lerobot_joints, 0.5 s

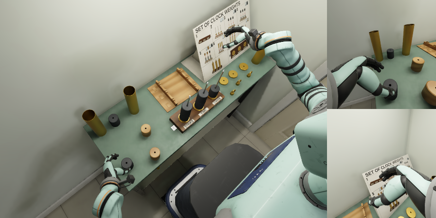R joints 11 49 13 135 61 -101 129, 468 -350 322, 63 44 -65, 57 -82 0, 58, tips 12 4 104, 20 75 106, 5 75 105. L joints -5 50 -10 124 59 -56 67, 394 250 109, 8 -56 -82, -99 -17 2, 58, tips 13 -4 105, 20 -74 105, 6 -75 106. Torso joints 280. Base. Camera 186 235 866, 34 -31 -89, -65 -76 2
{"right_j1.pos": 11.4, "right_j2.pos": 49.3, "right_j3.pos": 12.7, "right_j4.pos": 134.9, "right_j5.pos": 60.9, "right_j6.pos": -100.9, "right_j7.pos": 128.7, "right_grip.pos": 72, "right_thumb_x.pos": 12.5, "right_thumb_y.pos": 3.9, "right_thumb_z.pos": 104.3, "right_index_x.pos": 20.0, "right_index_y.pos": 74.5, "right_index_z.pos": 105.7, "right_middle_x.pos": 5.2, "right_middle_y.pos": 74.7, "right_middle_z.pos": 105.2, "left_j1.pos": -5.0, "left_j2.pos": 49.6, "left_j3.pos": -9.6, "left_j4.pos": 123.8, "left_j5.pos": 59.4, "left_j6.pos": -56.3, "left_j7.pos": 66.9, "left_grip.pos": 72, "left_thumb_x.pos": 13.2, "left_thumb_y.pos": -3.8, "left_thumb_z.pos": 104.5, "left_index_x.pos": 20.3, "left_index_y.pos": -74.4, "left_index_z.pos": 105.3, "left_middle_x.pos": 5.5, "left_middle_y.pos": -74.9, "left_middle_z.pos": 105.7, "t1.pos": 280.3, "forward.pos": 0.0, "left.pos": 0.0, "turn_left.pos": 0.0}

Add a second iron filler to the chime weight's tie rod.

{"right_j1.pos": 11.5, "right_j2.pos": 49.3, "right_j3.pos": 12.7, "right_j4.pos": 134.9, "right_j5.pos": 60.9, "right_j6.pos": -101.0, "right_j7.pos": 128.8, "right_grip.pos": 72, "right_thumb_x.pos": 12.6, "right_thumb_y.pos": 3.2, "right_thumb_z.pos": 104.5, "right_index_x.pos": 19.9, "right_index_y.pos": 74.4, "right_index_z.pos": 104.9, "right_middle_x.pos": 5.2, "right_middle_y.pos": 74.5, "right_middle_z.pos": 104.8, "left_j1.pos": -6.8, "left_j2.pos": 49.0, "left_j3.pos": -9.5, "left_j4.pos": 121.3, "left_j5.pos": 58.4, "left_j6.pos": -51.6, "left_j7.pos": 62.6, "left_grip.pos": 72, "left_thumb_x.pos": 13.2, "left_thumb_y.pos": -3.0, "left_thumb_z.pos": 104.7, "left_index_x.pos": 20.3, "left_index_y.pos": -74.3, "left_index_z.pos": 105.3, "left_middle_x.pos": 5.5, "left_middle_y.pos": -74.9, "left_middle_z.pos": 105.7, "t1.pos": 280.3, "forward.pos": 0.0, "left.pos": 0.2, "turn_left.pos": 0.0}
